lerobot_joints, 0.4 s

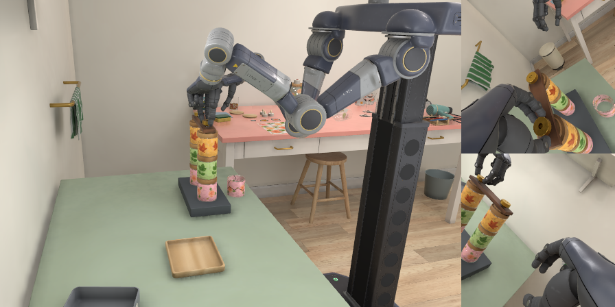R joints -12 22 55 119 40 -100 -50, 464 -269 1046, 39 18 -90, 83 36 43, 40, tips 15 19 124, 24 74 125, 6 74 125, -10 40 66, -22 39 59. L joints -8 63 8 60 31 -111 -65, 581 58 1075, 0 0 -100, -12 99 0, 27, tips 15 -26 124, 24 -69 125, 6 -68 125, -9 -40 57, -22 -41 52. Torso joints 643. Base. Camera 838 1118 1344, -28 -91 -32, -96 28 3
{"right_j1.pos": -12.0, "right_j2.pos": 21.6, "right_j3.pos": 54.8, "right_j4.pos": 118.9, "right_j5.pos": 39.6, "right_j6.pos": -99.6, "right_j7.pos": -50.4, "right_grip.pos": 42, "right_thumb_x.pos": 15.0, "right_thumb_y.pos": 19.1, "right_thumb_z.pos": 124.4, "right_index_x.pos": 23.9, "right_index_y.pos": 74.1, "right_index_z.pos": 125.0, "right_middle_x.pos": 6.4, "right_middle_y.pos": 74.3, "right_middle_z.pos": 125.1, "right_ring_x.pos": -10.0, "right_ring_y.pos": 40.4, "right_ring_z.pos": 66.0, "right_little_x.pos": -21.6, "right_little_y.pos": 39.2, "right_little_z.pos": 59.4, "left_j1.pos": -8.2, "left_j2.pos": 62.8, "left_j3.pos": 7.9, "left_j4.pos": 59.7, "left_j5.pos": 31.5, "left_j6.pos": -111.2, "left_j7.pos": -64.7, "left_grip.pos": 28, "left_thumb_x.pos": 14.7, "left_thumb_y.pos": -26.1, "left_thumb_z.pos": 124.0, "left_index_x.pos": 23.9, "left_index_y.pos": -68.9, "left_index_z.pos": 125.2, "left_middle_x.pos": 5.6, "left_middle_y.pos": -68.0, "left_middle_z.pos": 125.2, "left_ring_x.pos": -9.2, "left_ring_y.pos": -40.4, "left_ring_z.pos": 57.4, "left_little_x.pos": -22.0, "left_little_y.pos": -40.6, "left_little_z.pos": 51.8, "t1.pos": 642.5, "forward.pos": 0.0, "left.pos": 0.0, "turn_left.pos": 0.0}

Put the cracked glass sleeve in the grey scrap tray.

{"right_j1.pos": -12.0, "right_j2.pos": 21.6, "right_j3.pos": 54.7, "right_j4.pos": 118.7, "right_j5.pos": 39.5, "right_j6.pos": -99.4, "right_j7.pos": -50.4, "right_grip.pos": 42, "right_thumb_x.pos": 14.7, "right_thumb_y.pos": 19.0, "right_thumb_z.pos": 124.5, "right_index_x.pos": 23.9, "right_index_y.pos": 74.1, "right_index_z.pos": 125.0, "right_middle_x.pos": 6.3, "right_middle_y.pos": 74.0, "right_middle_z.pos": 125.0, "right_ring_x.pos": -10.0, "right_ring_y.pos": 40.4, "right_ring_z.pos": 66.1, "right_little_x.pos": -21.4, "right_little_y.pos": 39.0, "right_little_z.pos": 59.5, "left_j1.pos": -16.1, "left_j2.pos": 51.0, "left_j3.pos": 7.4, "left_j4.pos": 84.6, "left_j5.pos": 7.4, "left_j6.pos": -100.5, "left_j7.pos": -18.4, "left_grip.pos": 33, "left_thumb_x.pos": 14.7, "left_thumb_y.pos": -24.3, "left_thumb_z.pos": 124.0, "left_index_x.pos": 23.9, "left_index_y.pos": -70.7, "left_index_z.pos": 125.3, "left_middle_x.pos": 5.6, "left_middle_y.pos": -69.5, "left_middle_z.pos": 124.7, "left_ring_x.pos": -9.2, "left_ring_y.pos": -39.9, "left_ring_z.pos": 58.4, "left_little_x.pos": -21.4, "left_little_y.pos": -40.6, "left_little_z.pos": 52.8, "t1.pos": 642.6, "forward.pos": 0.0, "left.pos": 0.0, "turn_left.pos": 0.0}
